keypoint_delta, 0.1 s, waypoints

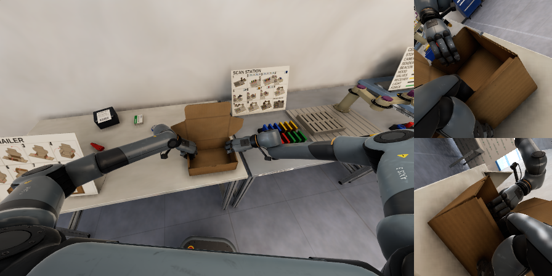R 137 626 438, -26 90 36, -96 -21 -17, 5, tips 14 40 119, 25 60 123, 6 62 123, -14 63 121. L -96 639 407, -8 99 9, -99 -7 -9, 3, tips 16 -34 123, 24 -54 125, 6 -53 124, -13 -52 120. Base. Head 4 50. Camera 666, 0 76 65, 100 0 0

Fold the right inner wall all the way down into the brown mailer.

R481514480522482540530489541t501502499i500499500m500499500r500499500 L501500501505499501496499500t504467484i499517492m500506497r500502499 E497500
